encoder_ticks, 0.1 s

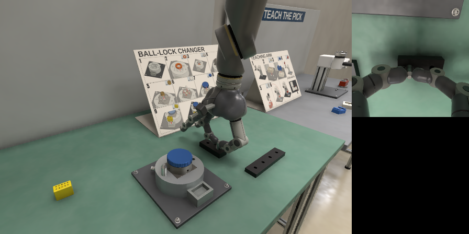R joints 12 39 -13 117 17 27 -50, 506 -180 29, 5 0 -100, 100 0 5, 7, tips 0 -17 157, 30 119 162, 0 13 159, -30 116 165. Torso joints 783. Base. Camera 213 205 337, 71 -56 -43, -62 -79 1
2182,2493,1904,3384,2240,2356,1480,7,0,-17,157,30,119,162,0,13,159,-30,116,165,783,0,0,2048

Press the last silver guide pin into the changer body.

2182,2493,1904,3383,2240,2356,1480,0,0,-1,148,30,111,168,0,-11,144,-30,111,169,783,0,0,2048
